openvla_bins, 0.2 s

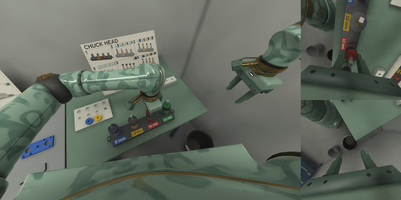R 342 -25 406, 0 55 84, -11 -83 54, 58. L -1 49 463, 0 55 83, -40 -76 50, 36. Base. Camera 542, 0 -55 -84

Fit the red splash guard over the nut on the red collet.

128 128 128 128 128 128 134 128 130 131 128 128 128 69 128 128 128
